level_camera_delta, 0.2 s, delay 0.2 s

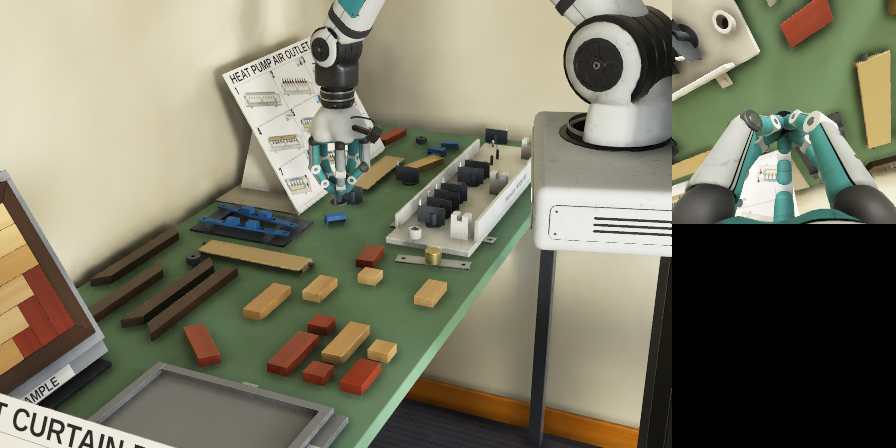R -9 590 1542, 0 100 0, -97 0 26, 9, tips 0 -12 146, 11 -5 146, 7 11 146, -7 11 145, -12 -5 145. Base. Camera 688, -1 40 92, 100 3 0

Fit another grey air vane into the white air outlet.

R604483569500434499491t500501500i497501499m499497499r502497498l502502499 B500500500
